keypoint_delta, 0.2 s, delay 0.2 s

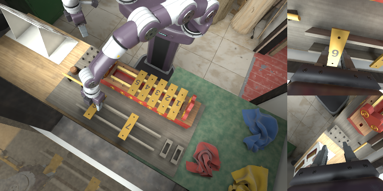R -260 660 584, 1 100 0, 44 0 -90, 50. L -198 797 247, -10 98 -18, 87 0 -49, 40. Base. Camera 1675, 4 93 35, 100 -5 0

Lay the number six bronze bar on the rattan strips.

R501500501499499500499499500 L543446549467501518534501480 B500500500
